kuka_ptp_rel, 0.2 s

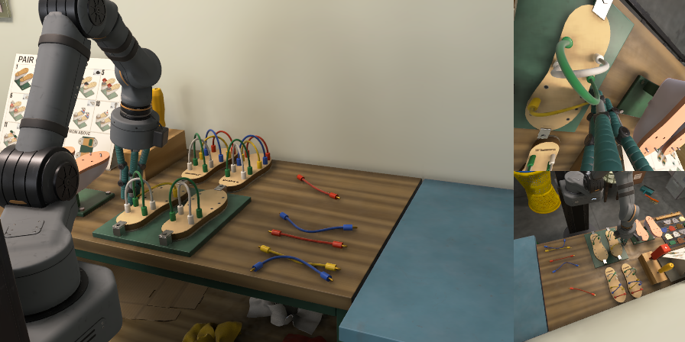R joints -35 27 29 107 6 50 91, 542 201 28, 0 22 -97, -94 34 8, 14. Torso joints 652. Base. Camera -460 -629 598, 82 42 -39, 43 -90 -6

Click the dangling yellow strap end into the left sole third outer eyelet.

PTP_REL {A1 -1.83, A2 -0.59, A3 -2.13, A4 -1.08, A5 -7.34, A6 1.71, A7 6.69}
GRIP(0.1)
